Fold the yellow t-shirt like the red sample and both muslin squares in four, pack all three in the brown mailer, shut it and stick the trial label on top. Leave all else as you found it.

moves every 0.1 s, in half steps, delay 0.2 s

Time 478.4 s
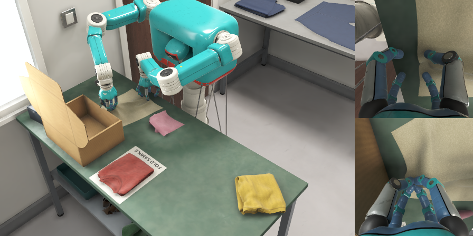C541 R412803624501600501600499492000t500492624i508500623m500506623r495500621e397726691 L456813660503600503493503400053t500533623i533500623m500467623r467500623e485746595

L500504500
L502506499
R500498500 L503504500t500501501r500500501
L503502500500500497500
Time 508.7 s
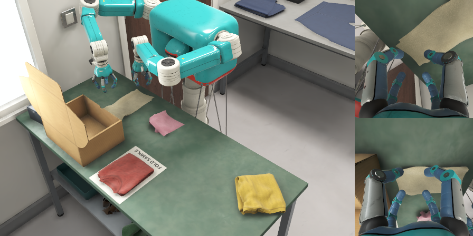C541 R405787647500600500600500501053t500466623i533500623m500533623r467500623e387714715 L449788656496600504444501417053t500533623i533500623m500467624r467500623e485731591

R512504514501498502500 L504498475499520498500
R513508515 L504502470498522497500
R516510516502498499500 L503504466496526498500
R516512516503496500500 L503508466497530500500
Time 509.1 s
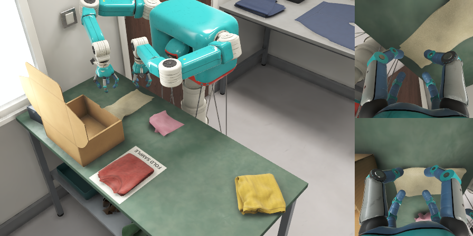C541 R407789649499600501600501503053t500466623i533500623m500533623r467500623e386714715 L450788652497600503435501424053t500533623i533500623m500467624r467500623e487731589

R517514517 L502510464497532500500
R518516515501496502500 L499514464496534498500
R515518514501496502500 L495516465496534498500
R514520512 L491518467496536498500
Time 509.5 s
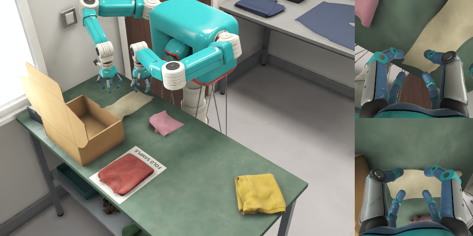C541 R410792652499600502600501505053t500466623i533500623m500533623r467500623e386715716 L450790644499600501419500441053t500533623i533500623m500467624r467500623e490731584

R514522512501498502500 L488520472496536498500
R512524511 L485522476496534498500
R510524508 L485528479498532497500
R509522506 L485532482498528497500
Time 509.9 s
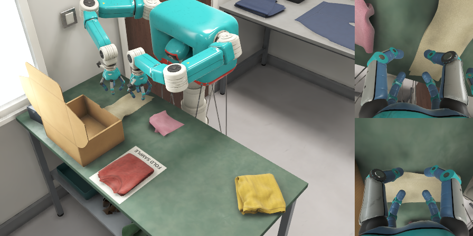C541 R413797655497600503600503507053t500466623i533500623m500533623r467500623e386717715 L447795637501600499407500465053t500533623i533500623m500467624r467500623e492733582

R508522504 L487532485499526498500
R507520503 L489532488499524498500
R506516501 L490528490499518498500
R504512502 L493522493498514501500
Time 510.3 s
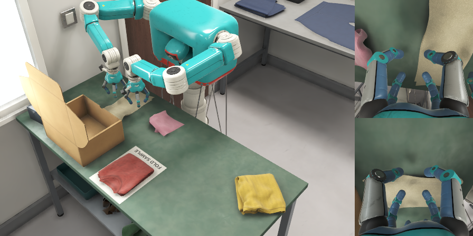C541 R414803656497600503600503507053t500466623i533500623m500533623r467500623e386721714 L444802633503600498401502485053t500533623i533500623m500467624r467500623e492736583

R503506500 L498512497498508501500
R503500500
hold
hold
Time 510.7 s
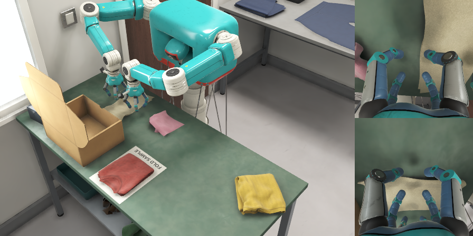C541 R415806656497600503600503507053t500466623i533500623m500533623r467500623e386723714 L443807632503600497400503494053t500533623i533500623m500467624r467500623e491739584

R501502502 L500502500
R501512502 L500510500
R501522502 L502518499
R501528502 L502524499502500499500
R501528502499502498500 L499524498
